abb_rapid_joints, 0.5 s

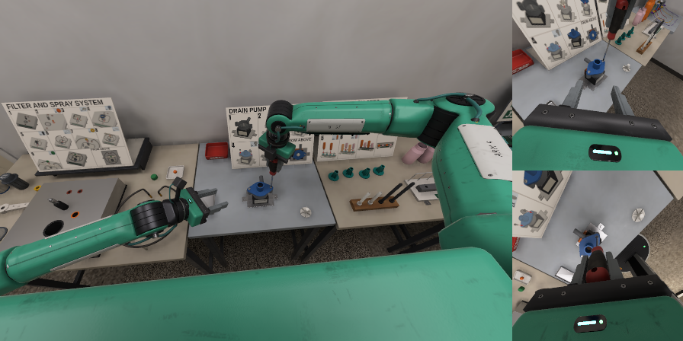R joints 85 34 -97 107 -97 81 117, 538 -110 1100, 1 0 -100, -68 -74 -1, 33. L joints 31 58 -68 133 -155 31 29, 438 90 1074, 48 -72 -50, -83 -56 1, 55. Torso joints 838. Base. Head -5 53. Camera 130 -6 1621, 60 -6 -80, -9 -100 0
T_ROB_R: MoveAbsJ [85.1,33.9,-97.2,107.1,-97.4,81.4,116.6], vmax, fine, tool0;
T_ROB_R: g_MoveTo 32.8;
T_ROB_L: MoveAbsJ [31.5,58.3,-68.4,133.4,-155.2,30.6,28.7], vmax, fine, tool0;
T_ROB_L: g_MoveTo 55.2;
Set_torso [838.1];
Set_base [0.0,0.0,0.0];
Set_head [-5.4,52.7];

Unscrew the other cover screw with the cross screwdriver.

T_ROB_R: MoveAbsJ [86.2,34.0,-99.2,107.0,-96.7,79.5,78.7], vmax, fine, tool0;
T_ROB_R: g_MoveTo 0.0;
T_ROB_L: MoveAbsJ [31.5,58.3,-68.4,133.3,-155.1,30.5,28.6], vmax, fine, tool0;
Set_base [0.2,-0.2,0.0];
Set_head [-5.5,52.6];
